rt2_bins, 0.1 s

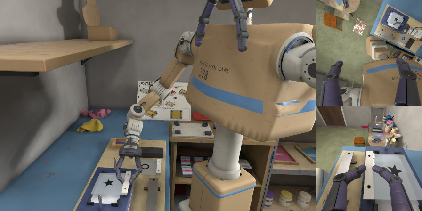R 363 -91 110, 36 74 -56, 91 -42 2, 13, tips 0 -15 145, 0 15 146. L 219 177 625, 0 0 -100, 0 -100 0, 126, tips 0 75 146, 0 -74 147. Base. Camera 531 573 644, -38 -87 -33, -92 39 2

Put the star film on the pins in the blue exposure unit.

0 128 128 128 128 128 128 255 128 126 129 128 131 130 128 128 128 128 128 128 0 128 128 128 128 128 128 128 128 128
